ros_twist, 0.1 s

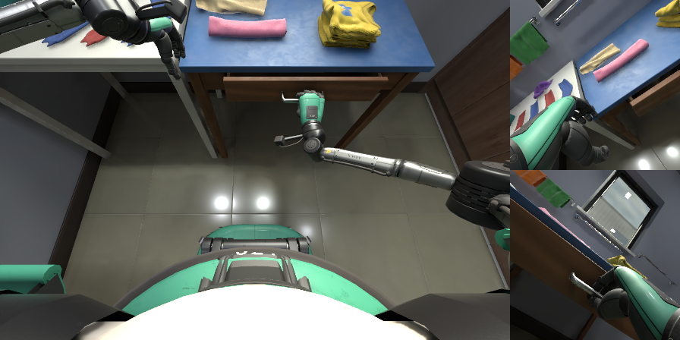R 619 -159 659, 76 0 -65, 65 0 76, 0, tips 15 48 122, 23 53 125, 4 46 123, -12 52 121, -27 62 109. L 588 197 834, 4 -5 -100, -100 0 -4, 56, tips 15 -11 124, 21 -82 125, 4 -82 125, -13 -83 122, -28 -85 109. Base. Head 0 56. Camera 165 0 1177, 35 0 -94, 0 -100 0

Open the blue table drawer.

right_twist: {linear: {x: -0.009, y: 0.000, z: -0.001}, angular: {x: 0.00, y: 0.00, z: 0.00}}
right_gripper: {position: 0.000}
right_thumb: {thumb_x: 0.010, thumb_y: 0.000, thumb_z: -0.002}
right_index: {index_x: 0.000, index_y: 0.000, index_z: 0.000}
right_middle: {middle_x: 0.000, middle_y: 0.000, middle_z: 0.000}
right_ring: {ring_x: 0.000, ring_y: 0.000, ring_z: 0.000}
right_little: {little_x: 0.000, little_y: 0.000, little_z: 0.000}
left_twist: {linear: {x: 0.000, y: 0.000, z: 0.000}, angular: {x: 0.00, y: 0.00, z: 0.00}}
left_gripper: {position: 0.056}
left_thumb: {thumb_x: 0.000, thumb_y: 0.000, thumb_z: 0.000}
left_index: {index_x: 0.000, index_y: 0.000, index_z: 0.000}
left_middle: {middle_x: 0.000, middle_y: 0.000, middle_z: 0.000}
left_ring: {ring_x: 0.000, ring_y: 0.000, ring_z: 0.000}
left_little: {little_x: 0.000, little_y: 0.000, little_z: 0.000}
cmd_vel: {linear: {x: 0.000, y: 0.000}, angular: {z: 0.00}}
head: {pan: 0.00, tilt: 0.00}
